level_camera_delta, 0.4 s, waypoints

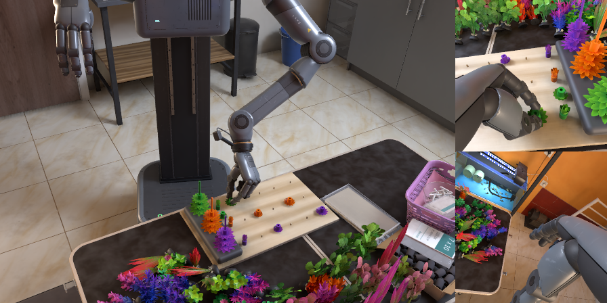R -291 415 883, 0 100 0, 15 0 -99, 96, tips 17 -13 122, 29 106 123, 6 107 125, -18 107 121. L 41 893 972, -41 89 -22, -68 -13 72, 0, tips 16 -35 124, 24 -58 125, 6 -44 71, -13 -40 63. Camera 929, 2 60 80, 100 -3 0

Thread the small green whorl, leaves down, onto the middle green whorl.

R501500500 L492450496499500500500t502491498i499508497m500500496r500500496
